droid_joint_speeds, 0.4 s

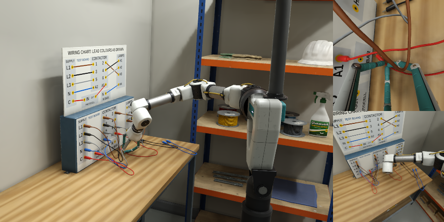R joints 89 56 -102 87 -128 71 88, 660 -440 858, 39 -42 -82, -57 59 -57, 8, tips 0 -19 200, 6 -2 195, -4 -2 195. Torso joints 361. Base. Camera 269 1229 1525, 10 -97 -24, -99 -11 5

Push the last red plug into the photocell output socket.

[0.00, 0.17, -0.01, 0.20, 0.02, -0.37, -0.55, 0.94, 0.000, 0.000, 0.000, 0.000, 0.000, 0.000, 0.000, 0.000, 0.000, 0.000, 0.000, 0.000, 0.000]
